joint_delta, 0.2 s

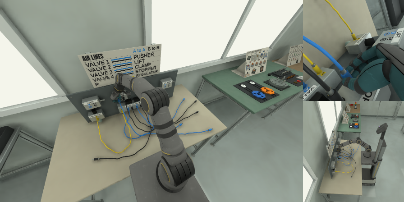R joints -2 38 12 72 16 52 -95, 590 142 221, 32 -24 -92, 0 97 -25, 8, tips 13 30 104, 19 50 105, 4 49 105. Torso joints 585. Base. Camera 13 127 759, 64 -28 -72, -40 -92 0

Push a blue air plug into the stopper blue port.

R509536505445500528475492t504528486i498483493m501485492 B500500500
